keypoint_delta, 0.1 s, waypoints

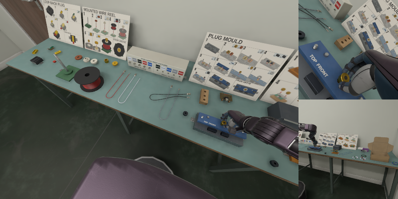R 361 519 209, -1 100 1, 14 -1 99, 15, tips 13 25 105, 21 52 105, 5 51 105, -8 36 47, -18 35 43. Base. Camera 601, 0 83 55, 100 0 0

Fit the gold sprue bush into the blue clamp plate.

R498502501506501512501501484t502515496i498490497m500494497r500500500l501499501 B500501500
